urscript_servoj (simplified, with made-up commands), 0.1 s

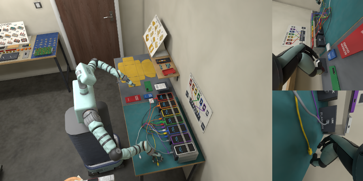R joints 37 75 -63 90 34 -65 71, 481 -539 24, -6 -61 -79, 100 -9 0, 12, tips 15 22 90, 15 57 91, 6 36 62. L joints 28 76 -39 121 51 -34 1, 485 258 145, 58 12 -81, -43 89 -17, 7, tips 15 -25 90, 15 -54 91, 6 -37 62. Torso joints 281. Base. Camera 196 -1119 1635, 15 65 -75, 97 -26 -3
right: servoj([0.6502, 1.3100, -1.1064, 1.5782, 0.5938, -1.1408, 1.2415])
right: rq_move(217)
right: set_thumb([0.015, 0.022, 0.090])
right: set_index([0.015, 0.057, 0.091])
right: set_middle([0.006, 0.036, 0.062])
left: servoj([0.4823, 1.3270, -0.6782, 2.1172, 0.8818, -0.5885, 0.0232])
left: rq_move(231)
left: set_thumb([0.015, -0.025, 0.090])
left: set_index([0.015, -0.054, 0.091])
left: set_middle([0.006, -0.037, 0.062])
set_torso([0.281])
set_base([0.000, 0.000, 0.0000])

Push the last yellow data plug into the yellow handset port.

right: servoj([0.6488, 1.3063, -1.1086, 1.5720, 0.5859, -1.1350, 1.2436])
right: set_index([0.015, 0.056, 0.091])
left: servoj([0.4824, 1.3267, -0.6780, 2.1174, 0.8814, -0.5893, 0.0238])
left: set_thumb([0.016, -0.025, 0.090])
set_base([0.000, 0.000, -0.0002])
